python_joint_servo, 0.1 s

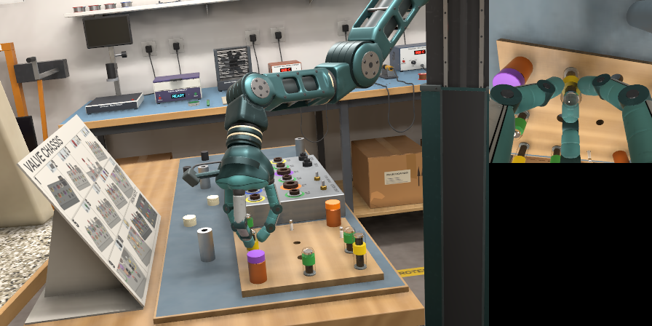R joints 7 44 50 25 -62 138, 662 -29 75, 0 0 -100, -87 -49 0, 17, tips 0 -16 153, 15 9 152, -14 8 152. Torso joints 751. Base. Camera 1274 640 452, -65 -71 -26, -71 69 -10
arm.servo_j([0.121, 0.763, 0.877, 0.443, -1.088, 2.417])
arm.gripper.move(0.017)
arm.move_thumb(0.000, -0.016, 0.153)
arm.move_index(0.015, 0.009, 0.152)
arm.move_middle(-0.014, 0.008, 0.152)
torso.move(0.751)
base.move(0.000, 0.000, 0.000)

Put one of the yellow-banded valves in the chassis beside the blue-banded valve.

arm.servo_j([0.121, 0.760, 0.914, 0.436, -1.118, 2.433])
arm.gripper.move(0.000)
arm.move_thumb(0.000, 0.002, 0.142)
arm.move_index(-0.008, -0.004, 0.136)
arm.move_middle(0.009, -0.005, 0.136)
